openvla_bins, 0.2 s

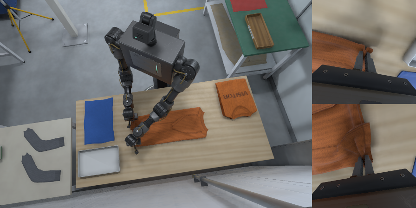R -197 138 1588, 5 32 95, -99 14 0, 8. L -168 329 1524, 5 32 95, -99 15 0, 9. Base. Camera 1590, -5 -32 -95

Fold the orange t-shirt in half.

127 123 114 128 128 128 18 127 123 114 128 128 128 17 128 128 128
